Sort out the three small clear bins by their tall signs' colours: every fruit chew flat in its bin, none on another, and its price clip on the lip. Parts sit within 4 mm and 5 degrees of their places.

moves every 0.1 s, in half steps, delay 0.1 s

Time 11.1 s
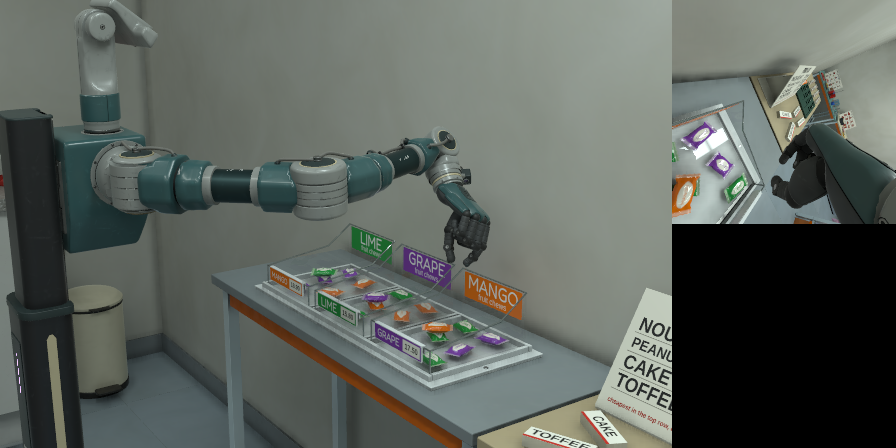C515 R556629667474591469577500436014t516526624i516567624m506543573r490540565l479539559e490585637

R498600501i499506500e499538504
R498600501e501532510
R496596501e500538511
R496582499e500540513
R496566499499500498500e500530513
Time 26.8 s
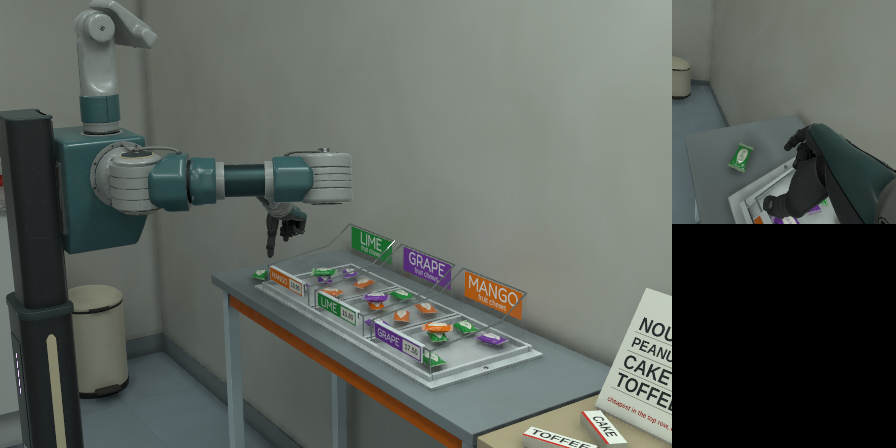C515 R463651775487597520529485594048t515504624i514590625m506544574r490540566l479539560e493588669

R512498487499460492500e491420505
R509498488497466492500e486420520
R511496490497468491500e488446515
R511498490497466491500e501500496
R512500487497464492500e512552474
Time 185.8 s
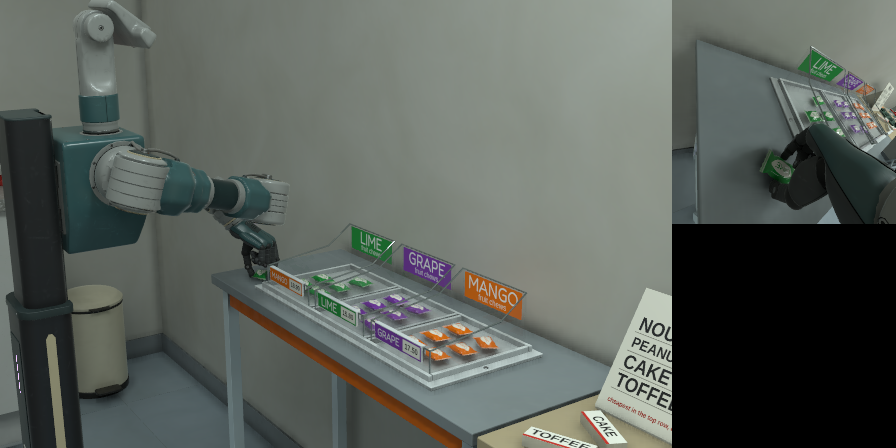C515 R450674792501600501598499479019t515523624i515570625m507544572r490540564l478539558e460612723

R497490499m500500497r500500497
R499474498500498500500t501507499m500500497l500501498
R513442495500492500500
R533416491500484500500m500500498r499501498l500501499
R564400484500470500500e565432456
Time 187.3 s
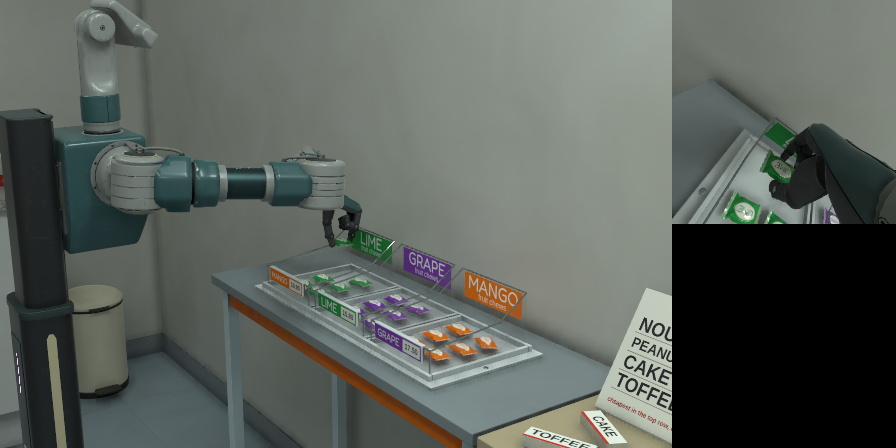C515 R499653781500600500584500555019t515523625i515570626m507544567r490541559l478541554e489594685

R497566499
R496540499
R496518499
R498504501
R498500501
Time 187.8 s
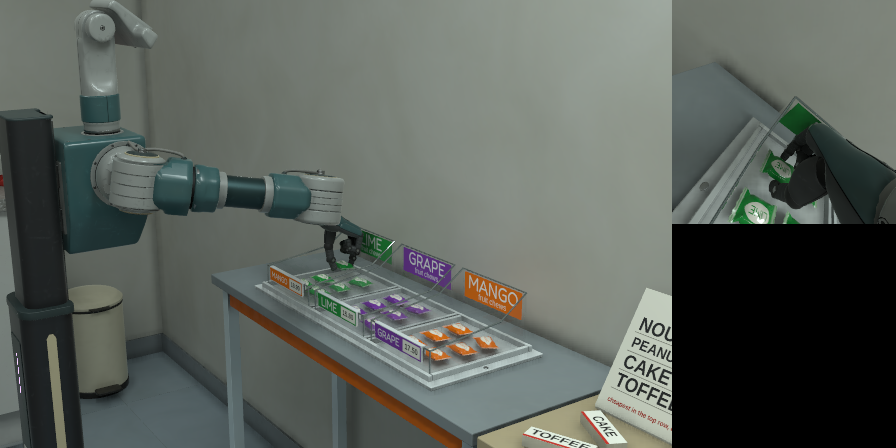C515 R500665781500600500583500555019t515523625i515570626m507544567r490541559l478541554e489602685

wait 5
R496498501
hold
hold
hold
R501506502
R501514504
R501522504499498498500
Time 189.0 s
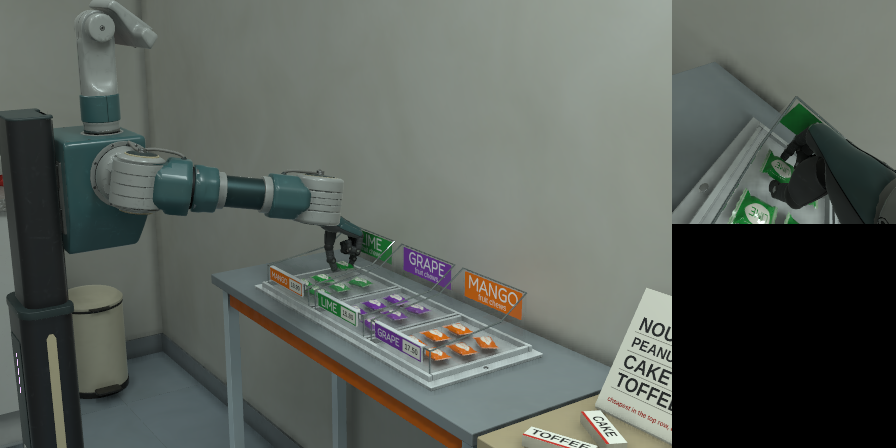C515 R500666782500600500583500555019t515523625i515570626m507544567r490541559l478541554e488602685

R499524503t500505499i500495499
R498520501t500502500i500498500
R498514501t500499500i500501500
Rt500499500i500501500
R497502499t500498500i500502500
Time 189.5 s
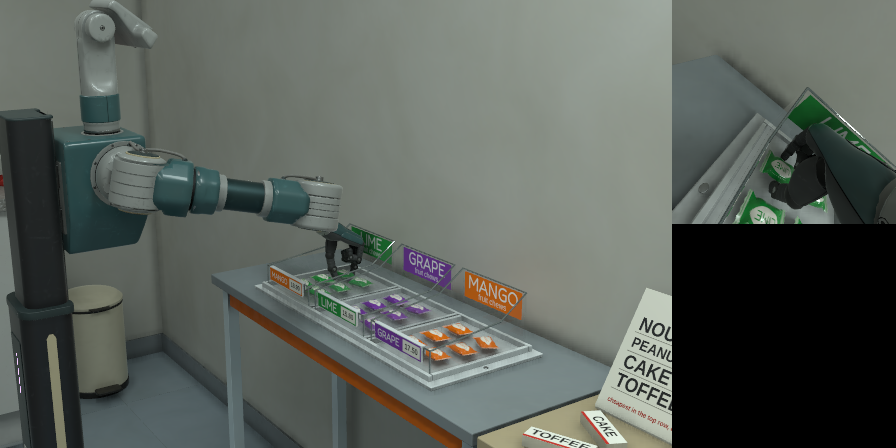C515 R500671782501600500583500556021t515522625i514571626m507544567r490541559l478541554e487605686

Rt500498500i500503500
Rt500496500i500506500m500500501r500500501l500500501
Rm500500504r500500502l500500502
Ri501504500m500500505l500500503
R498498501t500499499i501502499m499500505r500500502l500500502
R496484499i501501499r500500502l500500502e503484501
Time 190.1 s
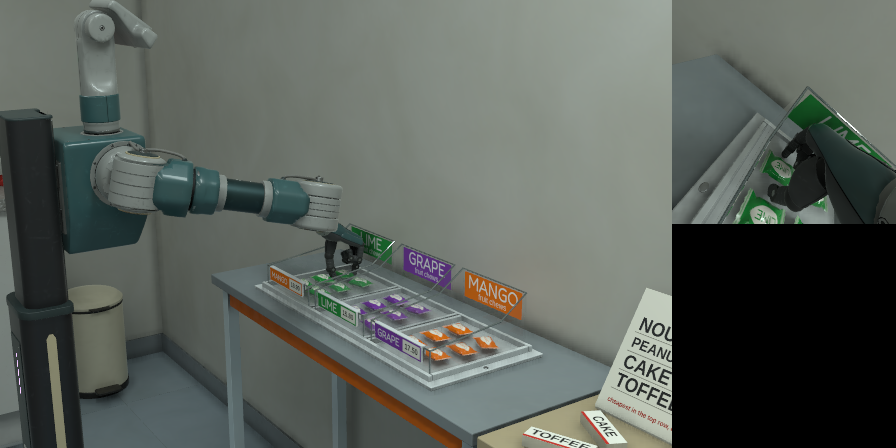C515 R500671782501600500583500556027t515518625i515576626m507544570r490541561l478541556e487605686

R490464495i500499500m500500502r500500502
R470434476t500501500r500500502
R447418457t500502500m500500501r500499503l501498502
R428426434501502502500t500508500i500494500
R413450416i500492500l501499501e514476444
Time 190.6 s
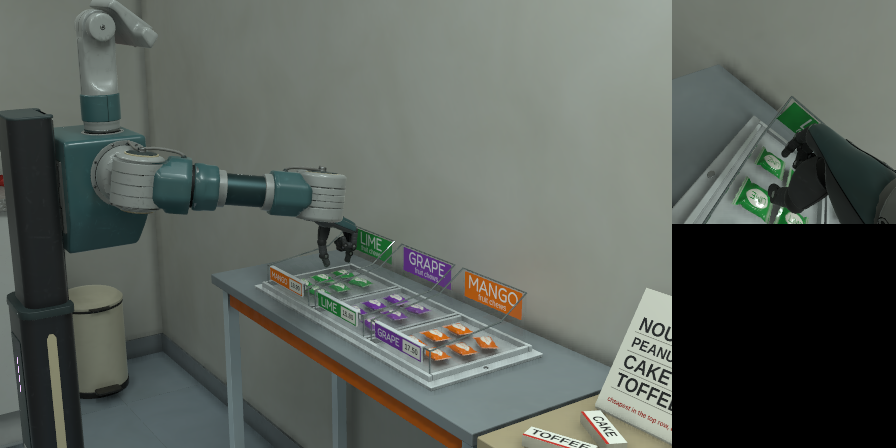C515 R495659777501600500583499556026t515518624i515576625m506544574r490540565l478540558e490599681

R408476407t500503500i500495499m500500499r500501499l500500499e512486438
R409492409t500499500i500499500m500500501r500501500l501500500e507496449
R422506424498502501500t500502500i500496500m500500501e504506463
R439512441i500497500r500500501l500500501
R462514465t500504500i500496500
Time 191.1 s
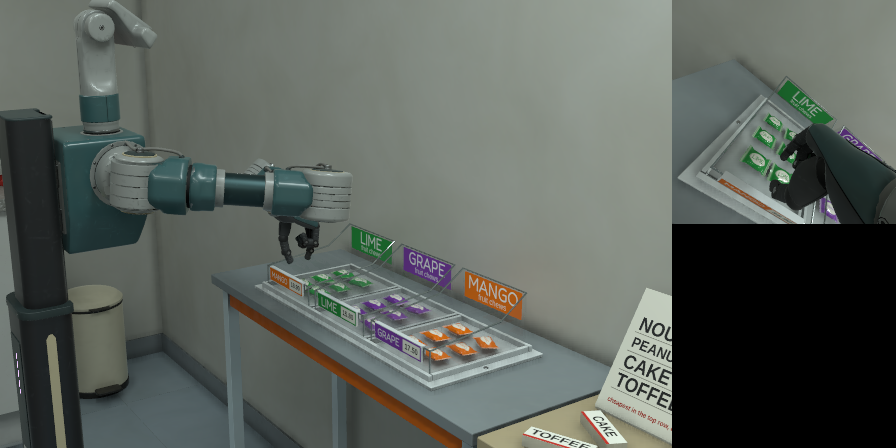C515 R474653755500600501584499555017t515524624i515569625m506543575r490540566l479539559e493596667

R482510485t500501500i500499500m500500499
R492506496t500504499i500495499m500500497r500500498l500500498
Rt500499500i499500500m500501500r500499500l501500500
Rt500503499i500497499m500500499r500500499l501500499
Rt500499501i500501501m500500502r500500501l500500501
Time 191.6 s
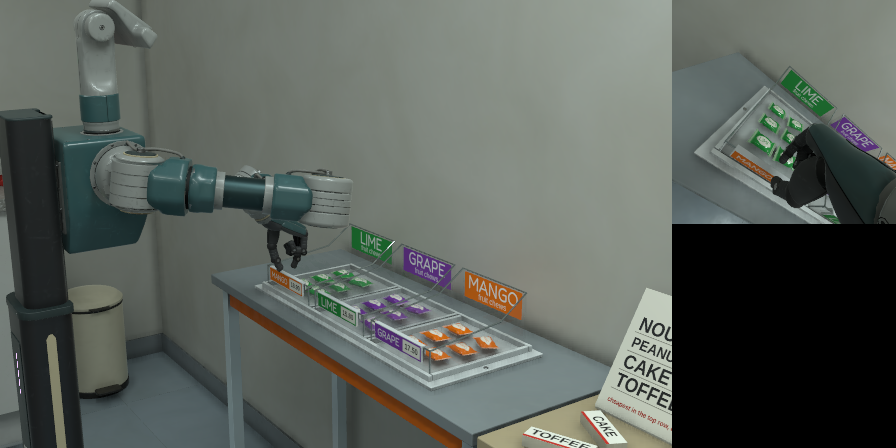C515 R469655750500600500584500554011t515528624i515565625m506544573r490540565l479539559e493598666

Rt500501500i500498500m500500501l500501500
Rt500503499i500496499m500500498r500501498l500501498
Rt500500501i500501500m500500501r500500501l501500500
Rt500499501m500500501r500500501l500499501
R498500501
R498506501
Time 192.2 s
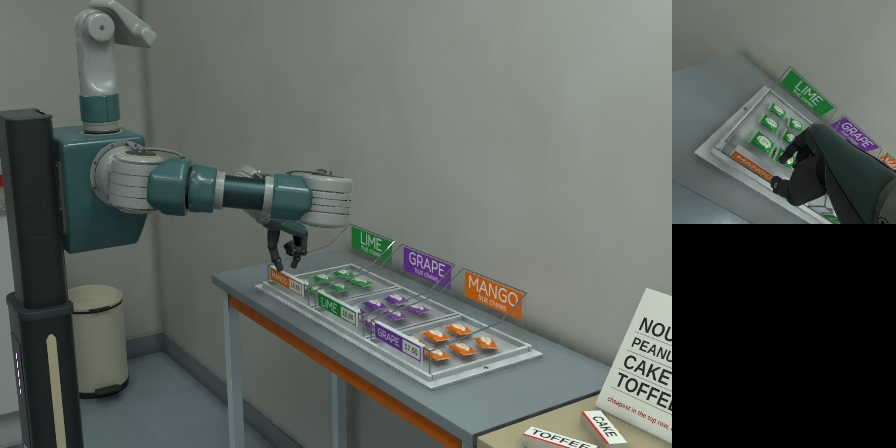C515 R469655750500600500584500554011t515528624i516565625m506543574r490540566l479539560e493598666

R497516499
R497522499502500499500
R498524501t500504500i500498500
R496522501t500506500i500496500
R496516501i500496500
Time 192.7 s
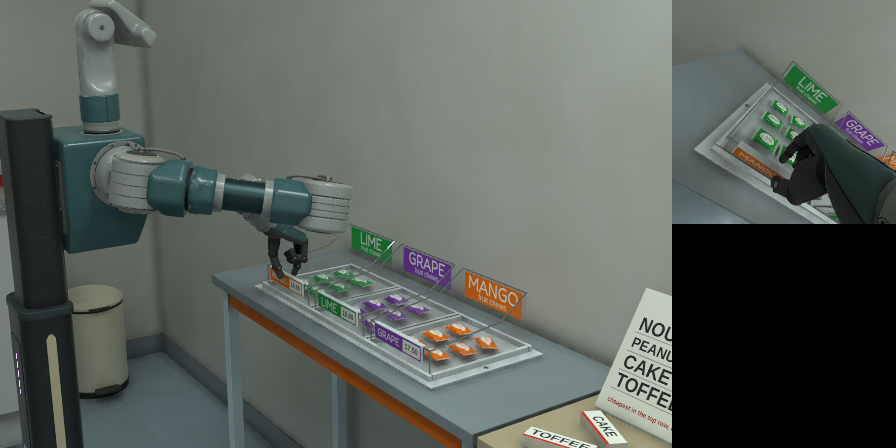C515 R469660750500600501584499554009t515530625i516564625m506544574r490540566l478539560e492601665

Rt500505500i500495500
R498502501t499505500i500495500
R498500501t499505500i500495500
Rt500500499i501495500
Rt501504499i501496499m500500499r500500499
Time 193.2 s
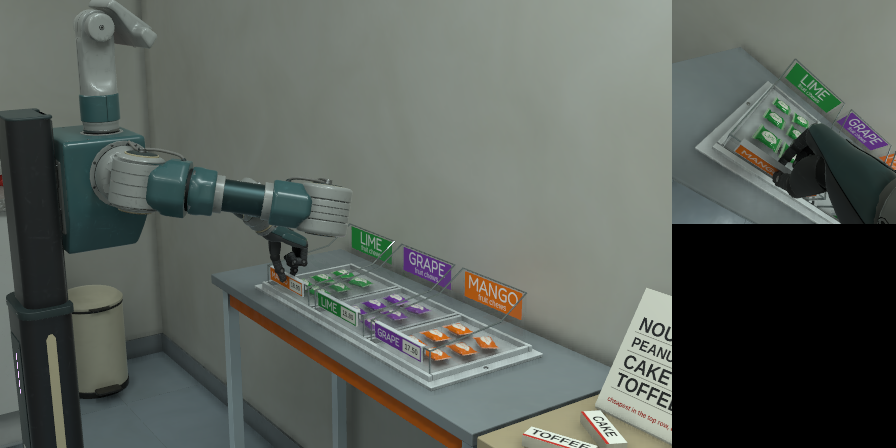C515 R469661750500600501584499554000t515536625i516558626m506544574r490540566l478539560e492602665

Rt501506498i501496498m500500497r500500497l501501498
Rt500508498i500496498
Rt500507498m500500497r500500497l501500497
R498498501m500500497l500500498
R498486501
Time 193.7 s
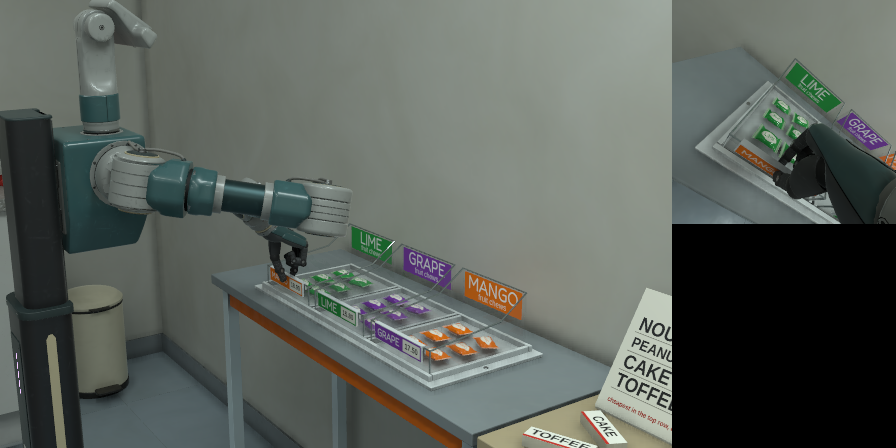C515 R469661750500600501584499554000t515536625i516557625m506544571r490540563l479539557e492602665

R498470501i501495499m500500498r500501498l500501498e503478501
R498442501e504462501
R503418501e505454496
R520402495e505446479
R542398492e504442464
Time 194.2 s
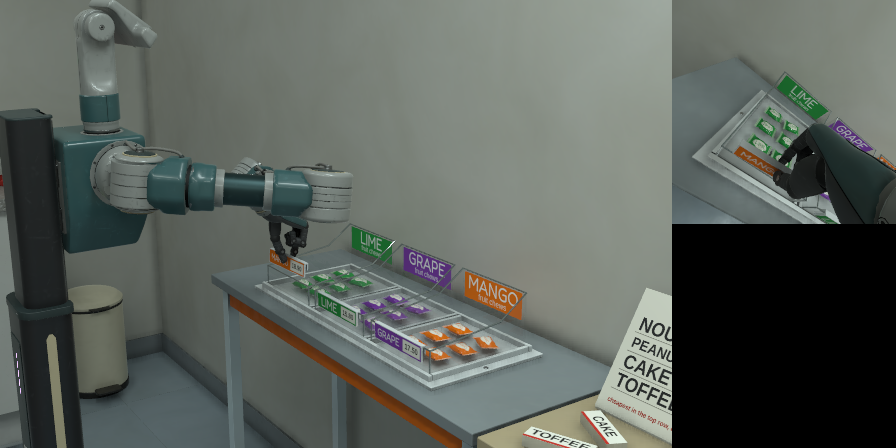C515 R470648750500600501584499554000t515537624i516558626m507544568r490541561l479540555e493595665

R571404485
R595418481
R612444480
R617468478e493490445
R619486477e493496456
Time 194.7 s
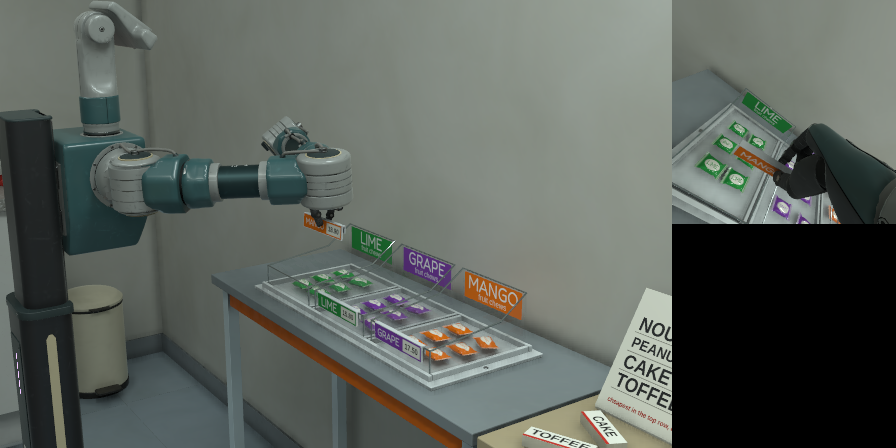C515 R493628745500600500584500554000t515537624i516558626m507544568r490541561l479540555e493584651

R621496476e494500464
R621502476
R619500477
R615510476499500498500t501505499
R609520478
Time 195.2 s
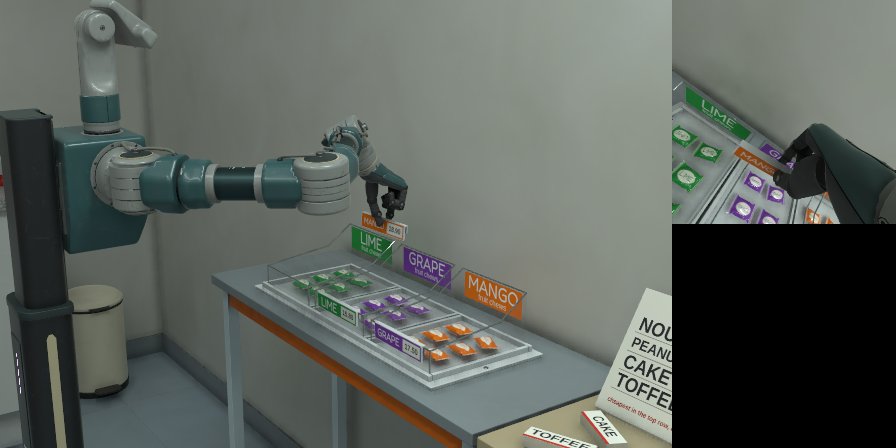C515 R526627739499600500584500555000t515537624i516558626m507544568r490541561l479540555e492584643

R589536481
R566542487
R536534494
R514516497
hold
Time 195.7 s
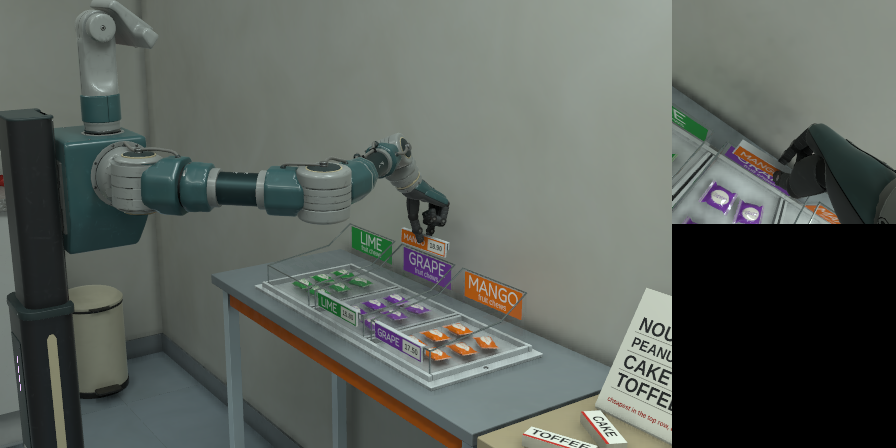C515 R545636736499600500584501555000t515537625i516558626m507544568r490541561l479540555e492589645

hold
hold
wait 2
R499510503e502496506
R501520504
R505518507500502500500
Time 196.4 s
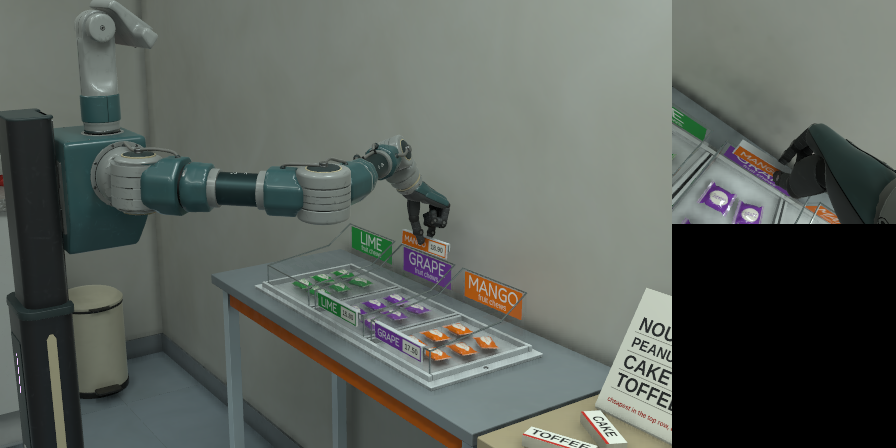C515 R545637736500600500584500555000t515537625i516558626m507544568r490541561l479540555e492589645

R506514506
R504516505
R498520501
R496520499
R497518499t501504499i500496499
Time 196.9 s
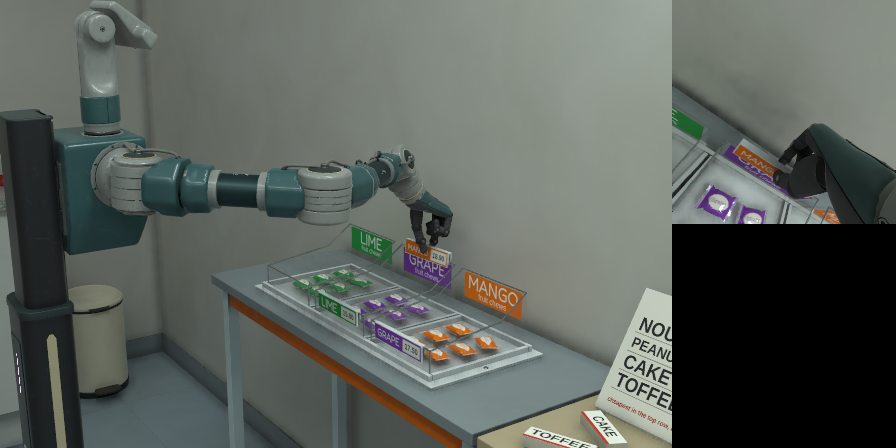C515 R547642737499600500584501554000t515537625i516557626m507544568r490541561l479540555e492591647

R496512501t500501500i500499500
R496508501t500499500i500501500
R496504501t500499500i500501500
Rt500498500i500502500
Rt500498500i500503500
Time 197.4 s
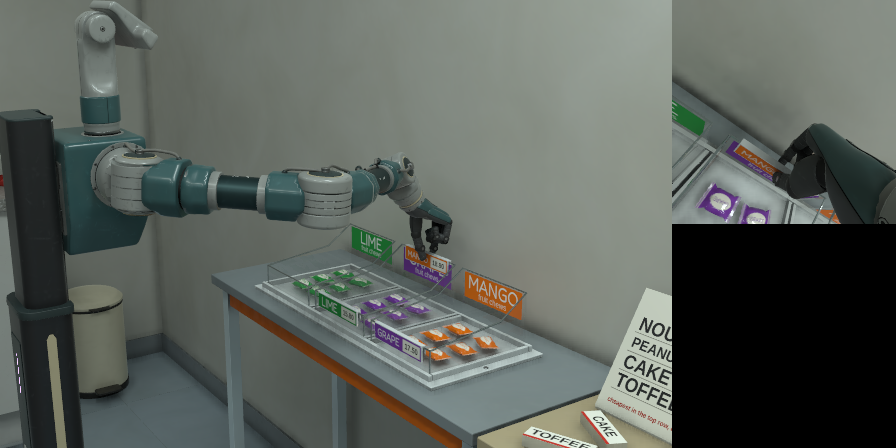C515 R546646737500600500584500554001t515535625i516559626m507544568r490541561l479540555e492592646

Rt500495500i499505500m500500501r500500501l500500501
Rt500494499i499506499m500500502r500500502l500499502
Rm500500502r500499504l500498503
Rm500500502
R496496499i500501500m500500502l500500502
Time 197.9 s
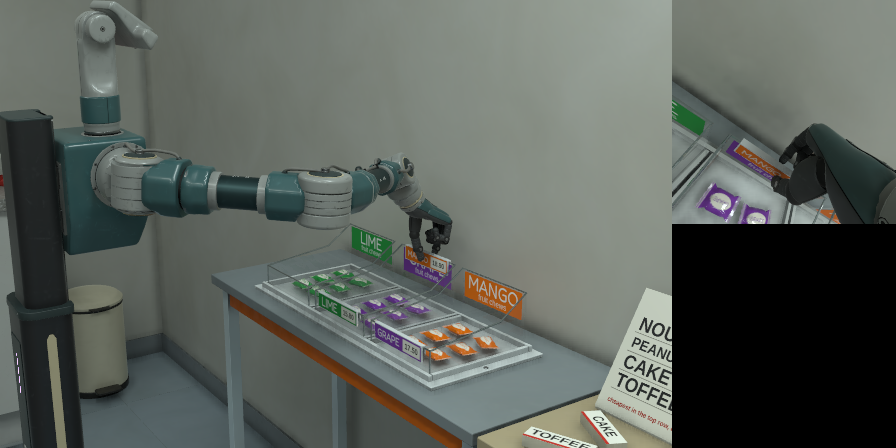C515 R546646737500600500584500554010t515529624i515565625m507544570r490540563l478539557e492592646

R495482498m500500502r500500502
R490464495m500500502l501500501
R469440485
R447426470m500500502
R421436450
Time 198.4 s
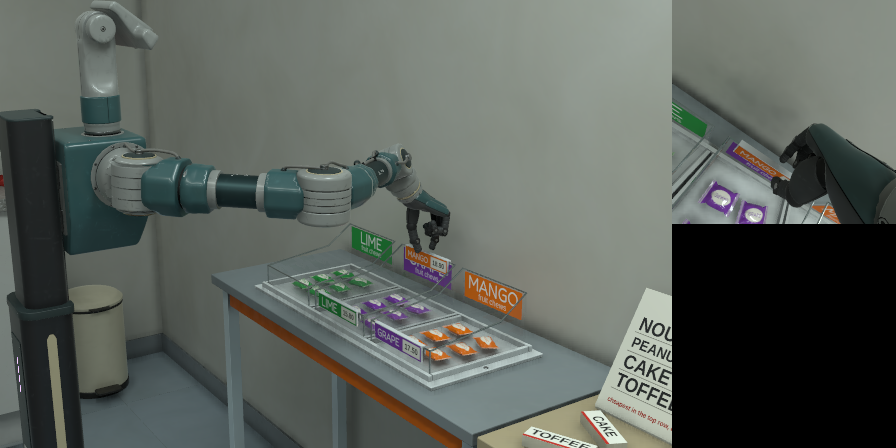C515 R544639735500600500584500554012t515528624i515566625m507544573r490540566l479539559e492590644

R401466437e474486416
R391508431e466496410
R386542430
R386578430499498503500
R391594432
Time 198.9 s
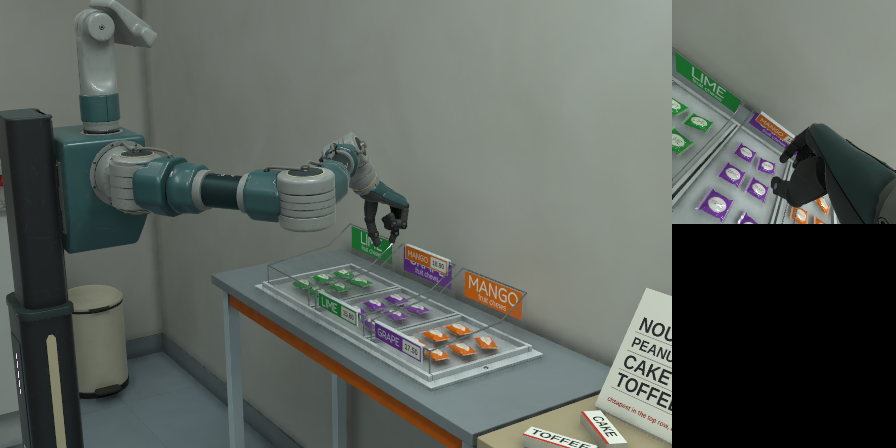C515 R520634718501600500584499554012t515528624i515566625m507544574r490540566l479539559e485587622

R405594442
R427576456
R457548475
R480522490
R493506498
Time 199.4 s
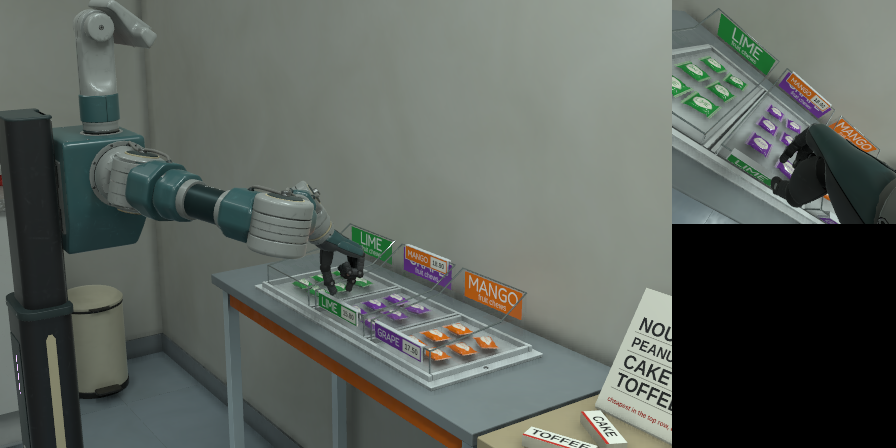C515 R499654705500600500584500555012t515528624i515566625m507544574r490540566l479539559e476594608

hold
hold
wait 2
R496508501
R496516501
R496522501
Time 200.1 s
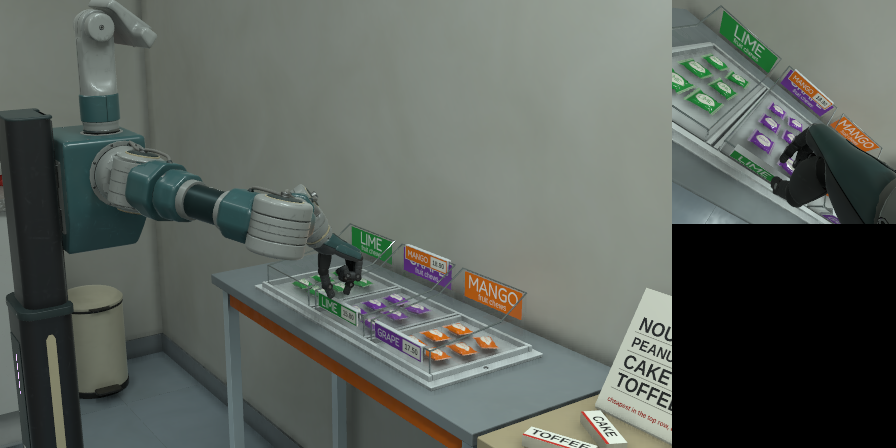C515 R498656704500600500584500555012t515528624i515566625m507544574r490540566l479539559e475594608

R498524501t500502500i500498500
R496522501t500504500i500496500
R497514503i500496500
R496506501t500504500i500496500
R498502501t500503500i500496500
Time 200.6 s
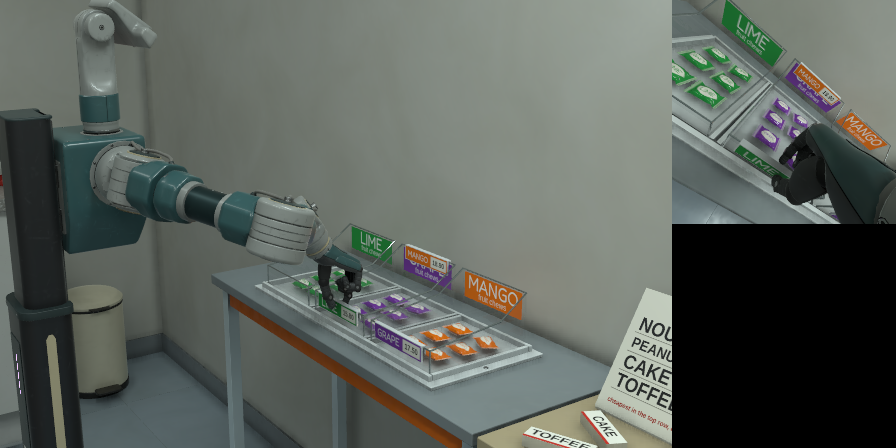C515 R498661705500600500584500555007t515531624i515562625m507544574r490540566l479539559e476596609

Rt500503500i501496500
Rt500503500i501495500
Rt500503500i501495500
Rt500499500i500499500
Rt500503499i500496498m500500498r500500499
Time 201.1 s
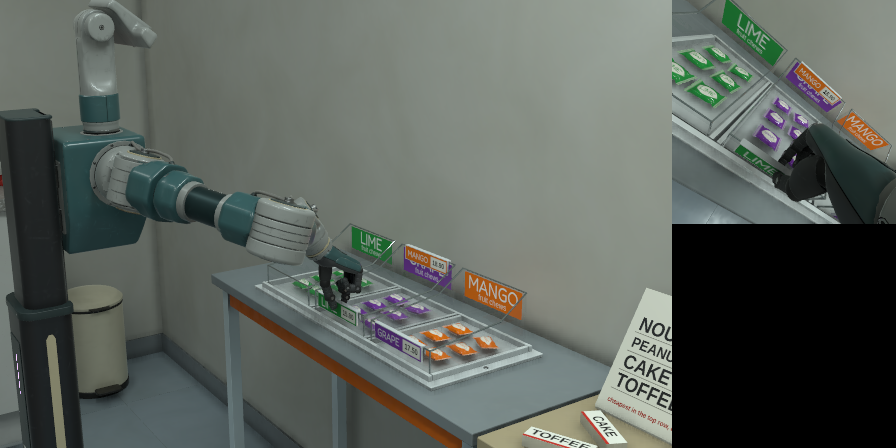C515 R498662705500600500584500555001t515535624i516557626m507544574r490540566l479539559e476596609

Rm500500497r500500497l500501498
R496496501t500505499i500495499m500500497l500500498
R496484501m500500497r500500497l500500498e499490498
R498468501i501495499m500500497l500501498e498482494
R496452501r499501498
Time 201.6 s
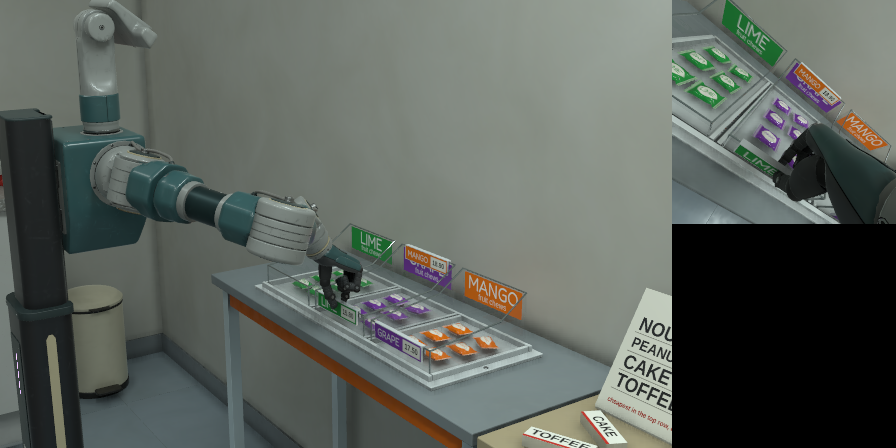C515 R498661705500600500584500555000t515535624i516557626m507544571r491540563l479539557e476596609

R494442506
R484454521
R470474542
R454492569
R441498591e556512597
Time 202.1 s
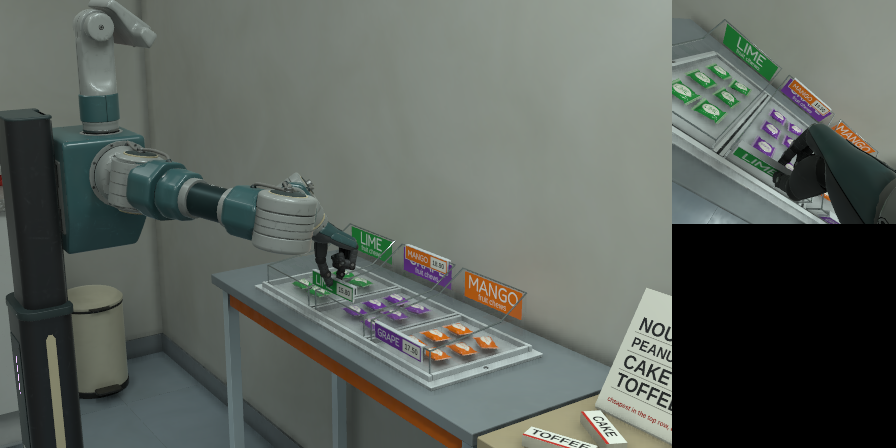C515 R495650709500600500584500555000t515535624i516556626m507544569r490541561l479540556e478593612

R430500603e557512620
R425498607
R425498605
R430500601
R441506585e510514613
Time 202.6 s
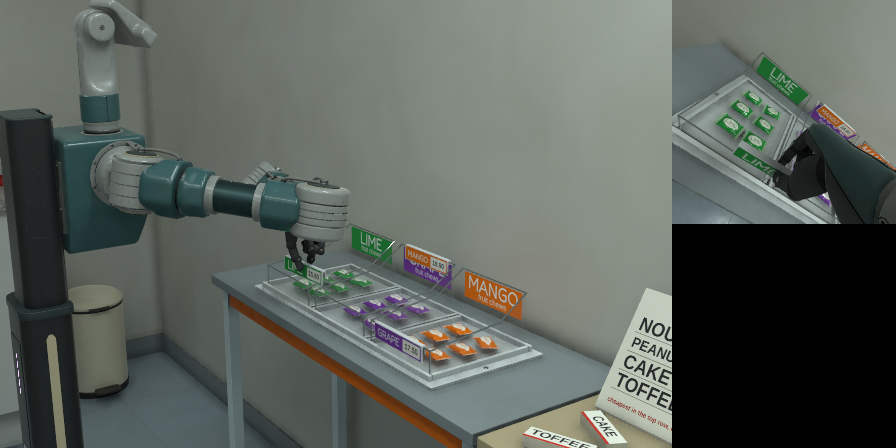C515 R478649735500600500584500554000t515535624i516556626m507544569r490541561l479540556e492597645

R456510562e501512582
R474510535e499508545
R486510515
hold
hold
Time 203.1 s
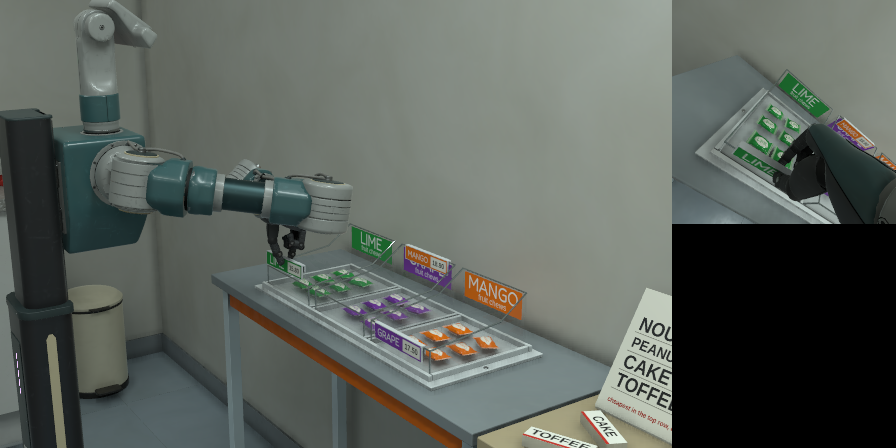C515 R468652749500600501584500554000t515535624i516556626m507544569r490541561l479540556e492600665

hold
hold
hold
R498512501501500497500
R501524502
R504524505
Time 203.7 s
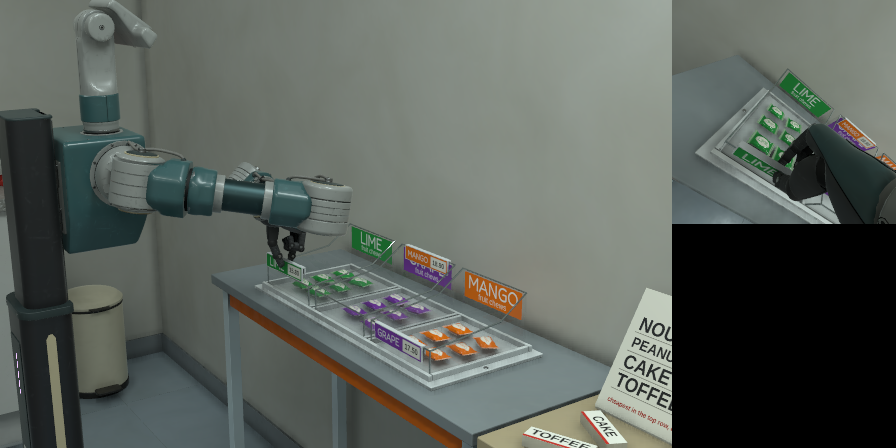C515 R468654749501600501584499554000t515535624i516556626m507544569r490541561l479540556e492601665

R506516506502502499500
R504516505
R500520500500500500500
R498520501
R498518501t501503499i500497499
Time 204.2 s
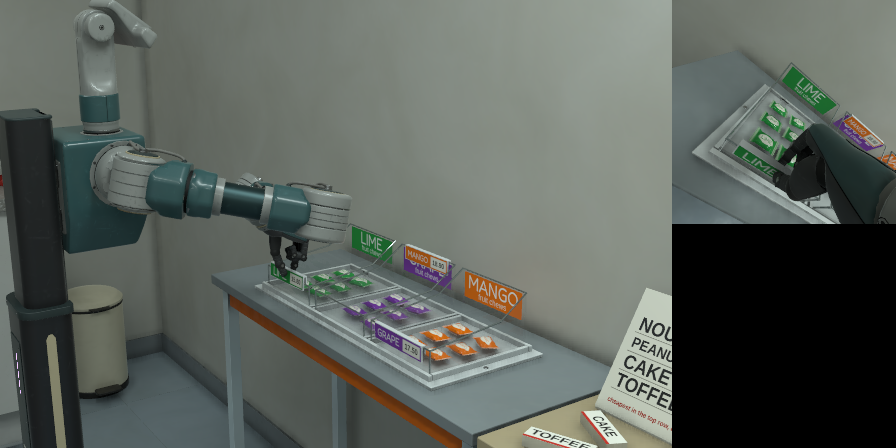C515 R470659750501600502584499554000t515535624i516556626m507544569r490541561l479540556e492604664

R496514501t500501500i500499500
R496510499t499500500i500501500
Rt500499500i500502500
R497502499t500498500i500502500
Rt500497500i500503500
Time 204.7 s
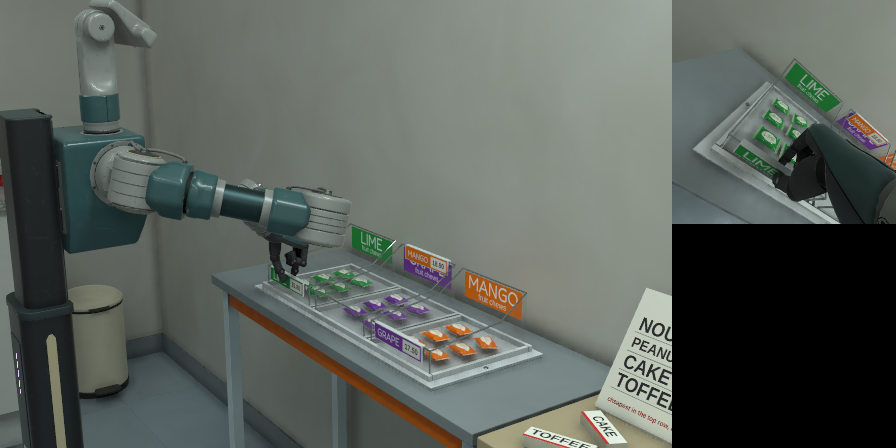C515 R469662750501600502584498554002t515534625i516558626m507544569r490541561l479540556e491606664

Rt500495500i499507500m500500501r500500501l500500501
Ri499507500m500500502r500500502l500500502
hold
Rm499500502r500500502l500500502
Rm499500502r500500502
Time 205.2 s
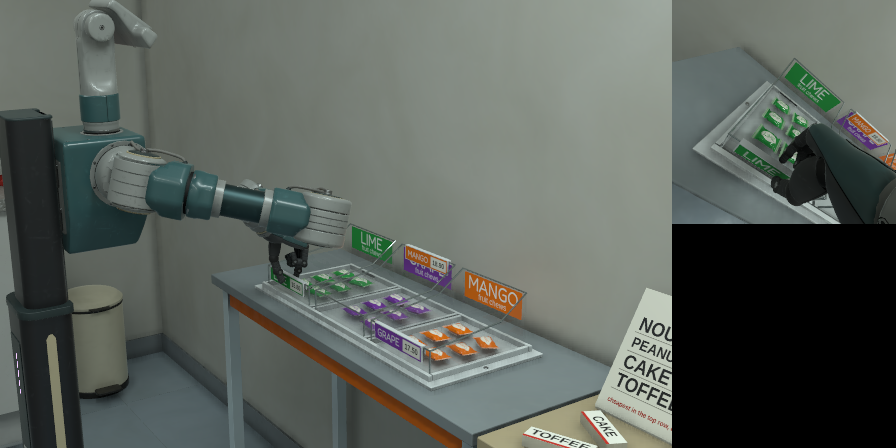C515 R469662750501600502584498554011t515529624i515565626m507544571r490541564l478540558e491607664

R498492501m500500502r500500502
R499480498m500500502l501499501
R507462485r500500501e506470481
R518444466m500500501
R534446441
R550464419
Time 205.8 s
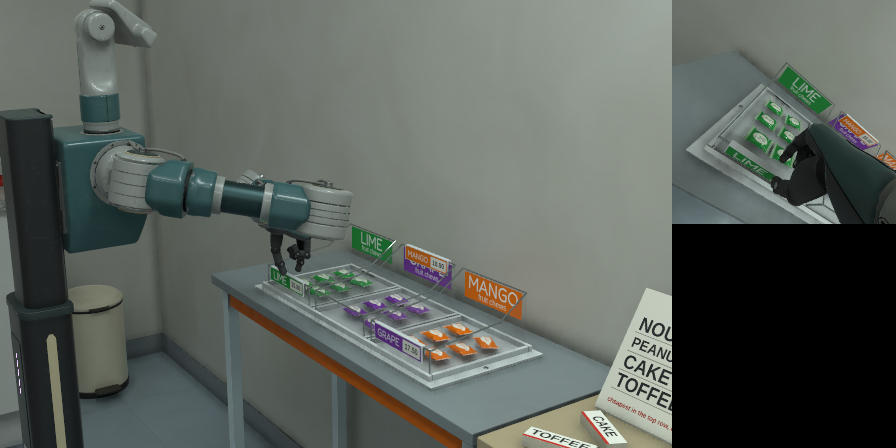C515 R472655746501600502584498554011t515528624i515566626m506544574r490540566l479539559e492601660

R559484403
R561494398e467474363
R563498395
R565498396
R565498394
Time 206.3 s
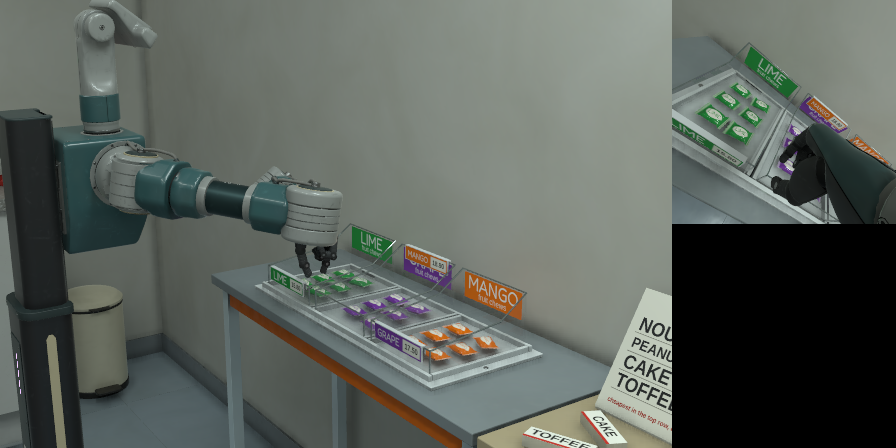C515 R488650721501600502584498554011t515528624i515566626m506544574r490540566l479539559e486595626

R563498395498500501500
R563498395
R565498394
R566498394
R565498394
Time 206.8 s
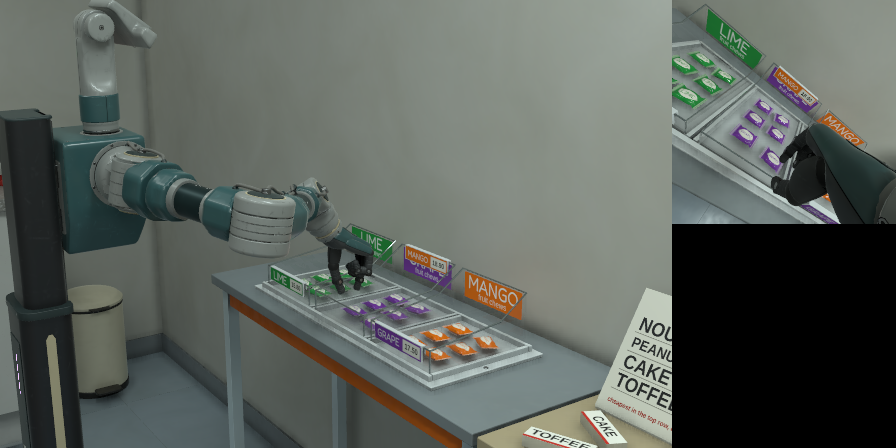C515 R505650693500600500584500554011t515528624i515566626m506544574r490540566l479539559e467590599

R563500395
R561502398
R555510410
R543524430
R528528452
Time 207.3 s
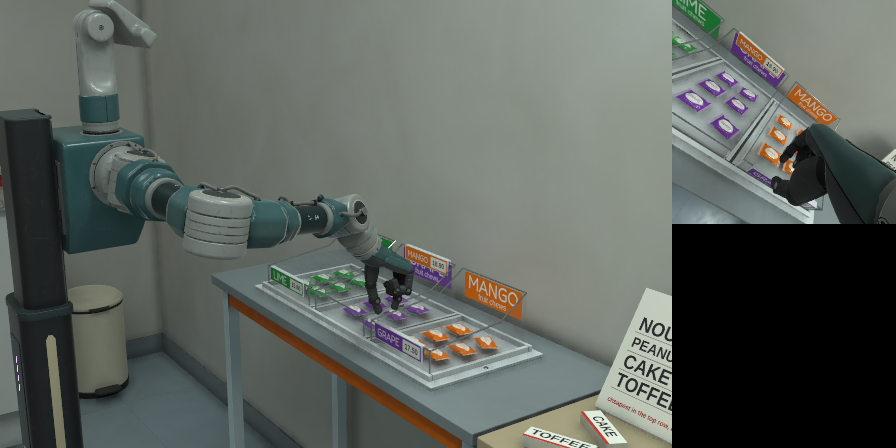C515 R523651667500600501584500554011t515528624i515566626m506544574r490540566l479539559e453587588

R513518476
R502508493
R497502499
hold
hold
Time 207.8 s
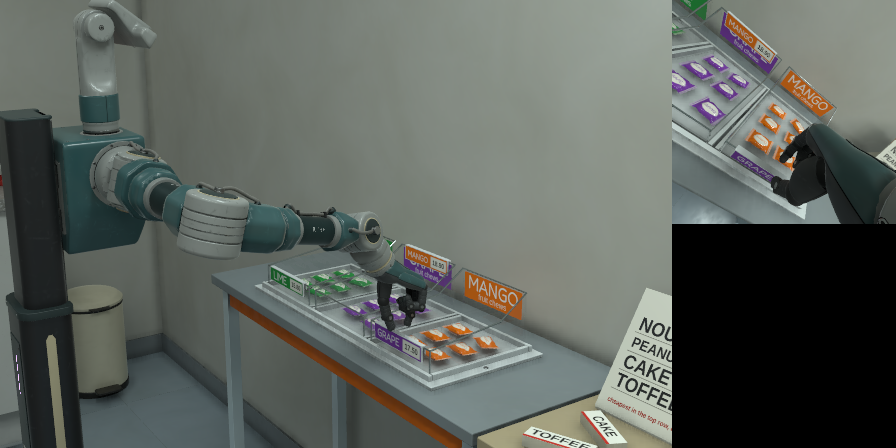C515 R527655660500600500584500555011t515528624i515566626m506544574r490540566l479539559e452587587

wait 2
R499506503
R499514503
R496522501
R496524501t500503500i500495500
R496522501t500505500i500493500
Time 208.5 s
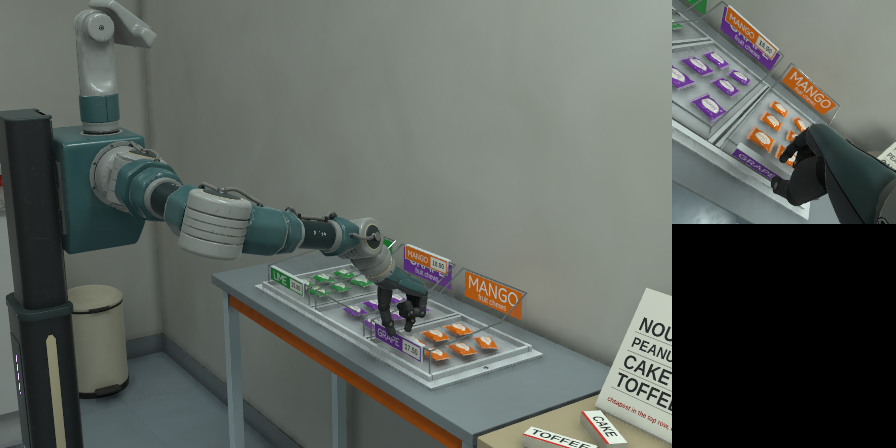C515 R527659660499600500584500554011t515528624i515566626m506544574r490540566l479539559e453587587

R496516501t500505500i500493500
Rt500505500i501493500
R498500501t500505500i501493500
Rt500505500i501492499
Rt500502499i501494498
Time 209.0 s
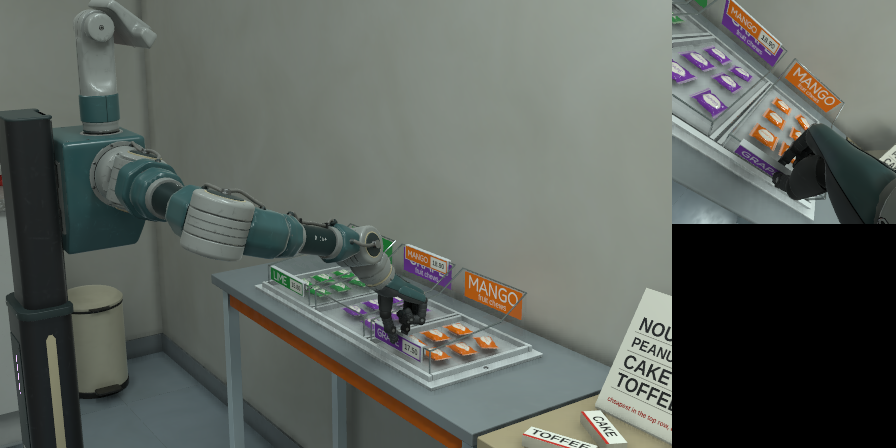C515 R527662660500600500584500555000t515535625i516557627m506544574r490540566l479539559e454587588

Rt500505498i501493497m500500498r500500498l500500499
Ri501494498m500500497r500500497l500500497
Rt501506498i501496498m500500497
Ri501497498m500500497r500500497l501501498
R496498499
R496486501
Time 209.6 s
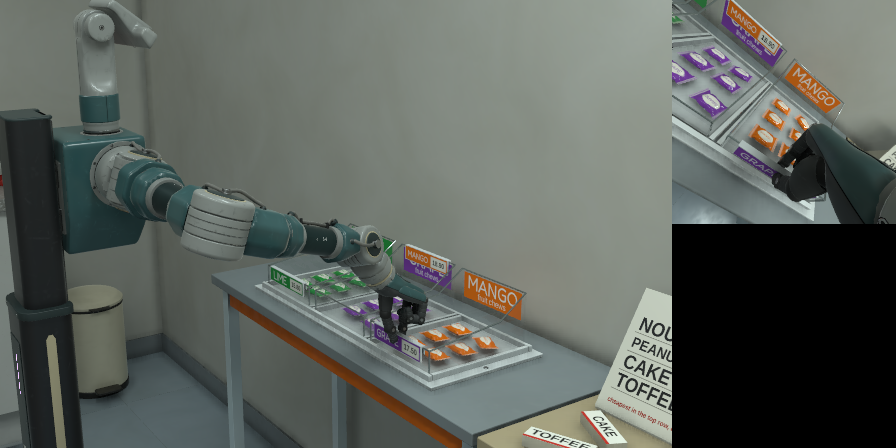C515 R527662660500600500584500555001t515533625i517553626m506544570r490540562l479540556e454587588

R496470501
R494448502
R492438507
R485454522
R473476544
